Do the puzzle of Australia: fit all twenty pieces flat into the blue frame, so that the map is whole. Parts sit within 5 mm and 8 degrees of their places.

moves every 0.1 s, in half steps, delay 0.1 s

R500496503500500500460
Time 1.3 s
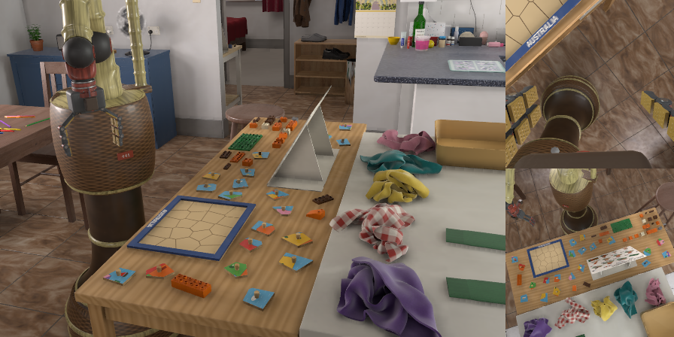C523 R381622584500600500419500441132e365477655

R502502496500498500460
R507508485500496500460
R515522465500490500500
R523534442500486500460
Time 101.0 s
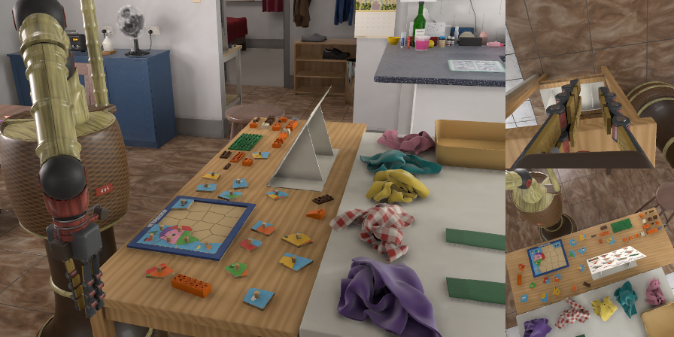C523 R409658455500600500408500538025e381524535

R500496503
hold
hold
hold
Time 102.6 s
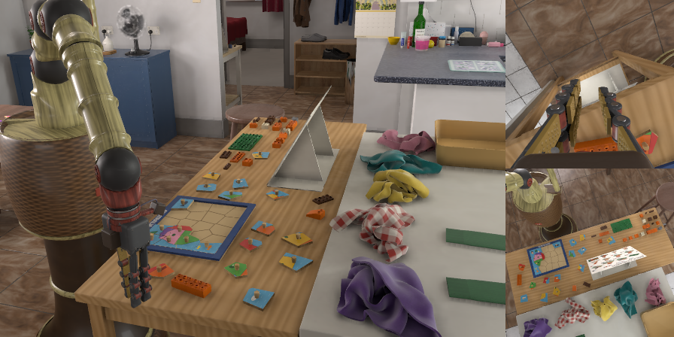C523 R436658464499600500426500567025e395527540

R629496548500540500500
R628498550500540500500
R627500548499540498500
R624506547500542497500
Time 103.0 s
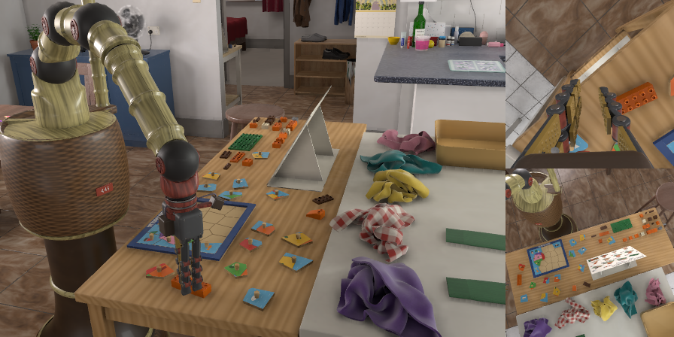C523 R462658474499600500448499585025e409533545

R620512545500540497500
R604520540499538498500
R582522533499534498500
R553516524499526498500
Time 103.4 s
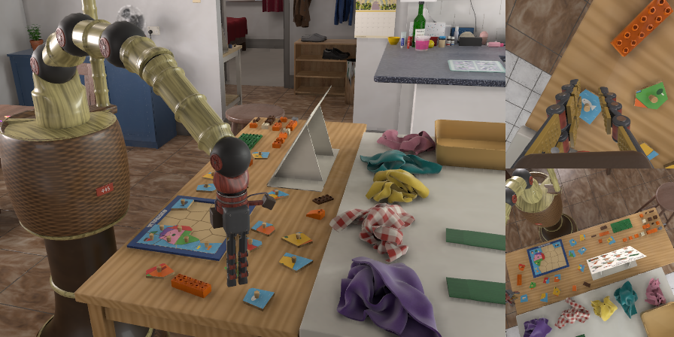C523 R487661483499600500474499597025e422544550

R532508514499516496500
R512502506
R501498502499502498500
hold
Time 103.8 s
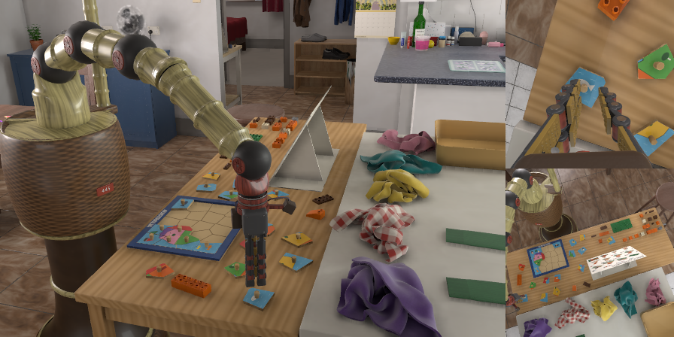C523 R496664486500600500487500599025e426550552

hold
R498504497
R500510493
R500514490
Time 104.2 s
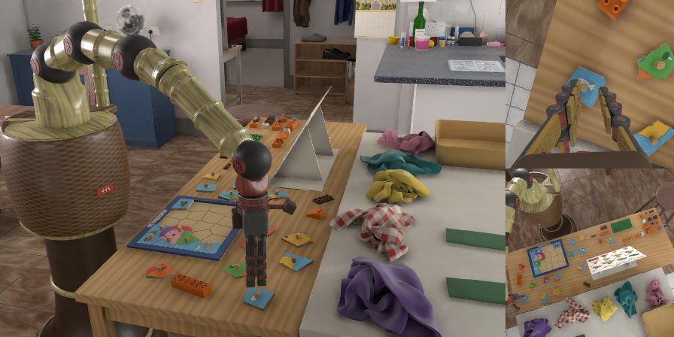C523 R496664486500600500487500599025e426551552

R501514492
R499524496
R497534500500500500475
R495530503
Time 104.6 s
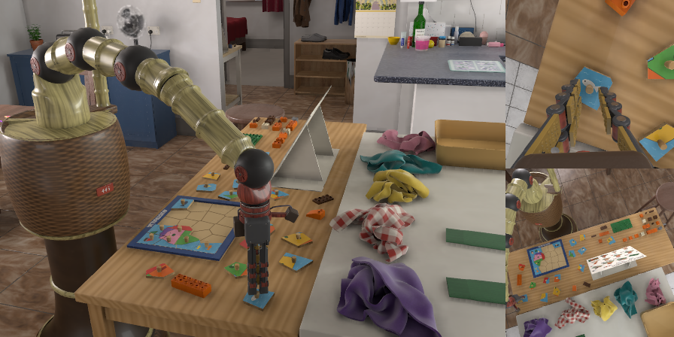C523 R497669484500600500487500599025e426558551

R495514503
R497498502
hold
hold
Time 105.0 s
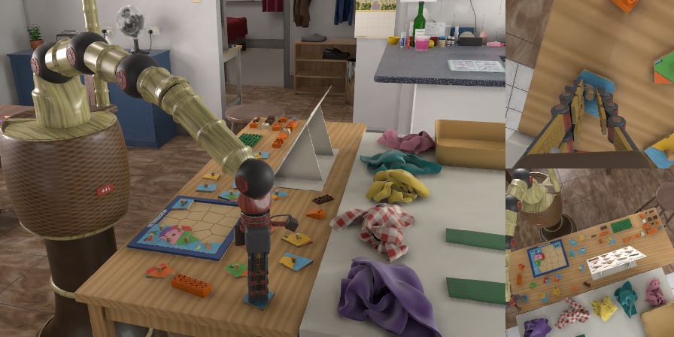C523 R497673484499600500487500599014e427562551

R497498502
hold
hold
R497472502
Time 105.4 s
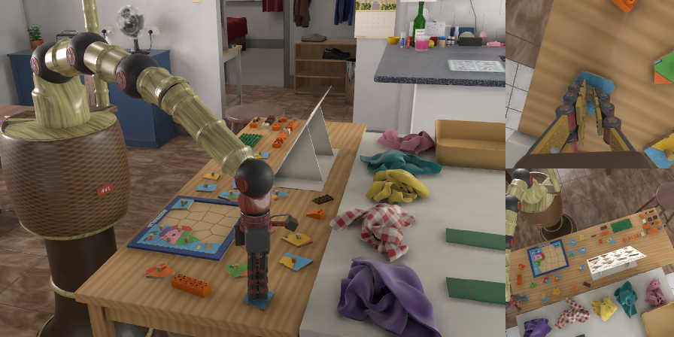C523 R497673484499600500487500599010e427562551

R495446503
R491416509499490498500
R482412523502474499500
R473430541502450499500
